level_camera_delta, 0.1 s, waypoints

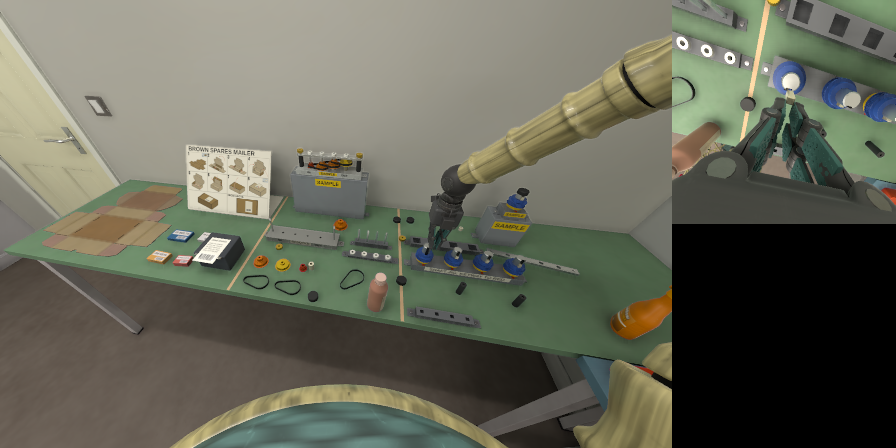R 334 536 540, 0 100 0, 98 0 -19, 8. Base. Camera 1576, 0 65 76, 100 0 0

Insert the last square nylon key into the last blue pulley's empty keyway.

R500504499501500500498 B500500501
